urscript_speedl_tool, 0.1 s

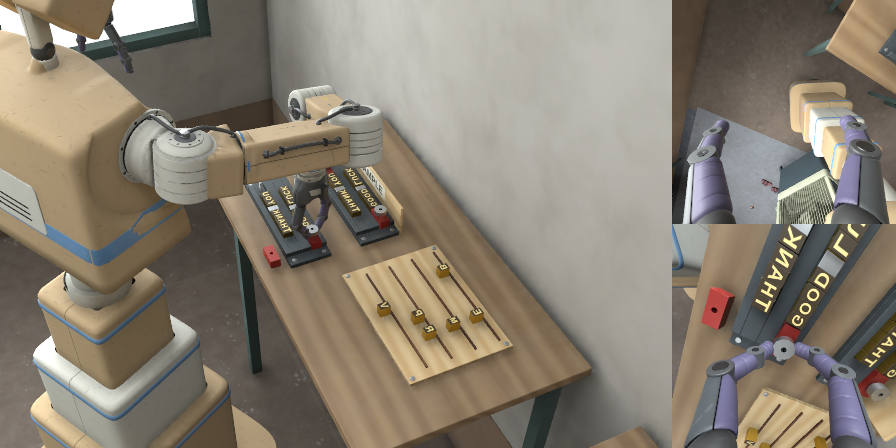R -51 1196 1283, 1 100 0, 64 0 77, 20, tips 0 -19 145, 0 18 146. L -504 963 1581, 0 100 0, 81 0 -59, 126, tips 0 75 146, 0 -74 147. Base. Camera 1239, 0 68 73, 100 0 0

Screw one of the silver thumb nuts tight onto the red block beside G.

speedl(in_tool([0.004, 0.002, -0.004, -0.03, 0.02, 0.74]), a=5) # right
rq_move(246) # right
set_thumb([0.000, 0.000, 0.000]) # right
set_index([0.000, 0.000, 0.000]) # right
speedl(in_tool([0.000, 0.000, 0.000, 0.00, 0.00, 0.00]), a=5) # left
rq_move(0) # left
set_thumb([0.000, 0.000, 0.000]) # left
set_index([0.000, 0.000, 0.000]) # left
set_base([0.000, 0.000, 0.00])
